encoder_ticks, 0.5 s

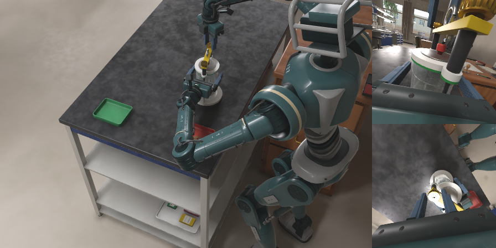R joints 117 3 -114 65 -56 84 153, 517 7 254, 0 -1 -100, -99 15 0, 36. L joints 49 50 -74 99 -1 26 -119, 490 52 147, 32 -95 1, -95 -32 0, 110. Torso joints 396. Base. Camera -422 1081 1415, 47 -46 -76, -72 -69 -3
3381,2078,750,2787,1413,3000,3785,36,2610,2618,1202,3174,2040,2344,690,110,396,0,0,2048

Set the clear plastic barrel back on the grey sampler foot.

3432,2119,770,2828,1431,3037,3791,36,2598,2659,1214,3192,2042,2367,692,110,396,0,0,2048
